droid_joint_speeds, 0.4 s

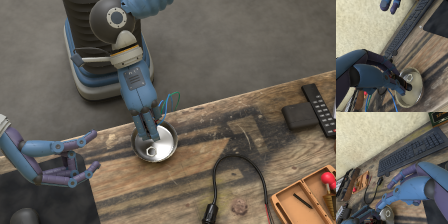R joints 98 44 -78 77 114 -39 71, 967 -163 1071, 2 97 -23, 92 -11 -38, 23, tips 16 14 144, 15 70 142, 6 34 81, -9 32 70. L joints 120 16 -108 87 57 -74 77, 904 -37 979, 24 19 -95, -97 0 -25, 28, tips 14 -24 146, 24 -64 143, 6 -68 143, -9 -36 57. Torso joints 230. Camera 1209 -129 1658, -42 19 -89, 31 95 6

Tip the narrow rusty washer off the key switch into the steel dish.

[0.00, 0.00, 0.00, 0.00, 0.00, 0.00, 0.00, 0.79, 0.000, 0.000, 0.000, 0.000, 0.000, 0.000, 0.000, 0.000, 0.000, 0.000, 0.000, 0.000, 0.01, 0.00, -0.03, 0.01, 0.00, 0.01, 0.02, 0.89, 0.000, 0.000, 0.000, 0.000, 0.000, 0.000, 0.000, 0.000, 0.000, 0.000, 0.000, 0.000, -0.001]
